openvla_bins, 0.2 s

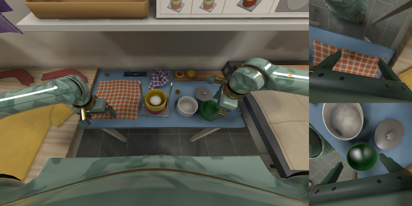R 279 19 480, -1 48 88, 39 -81 44, 110. L -251 61 490, 0 49 87, -100 5 -3, 110. Base. Camera 504, 0 -48 -88

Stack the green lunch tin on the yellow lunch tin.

131 127 129 128 128 128 255 128 128 128 128 128 128 255 128 128 128
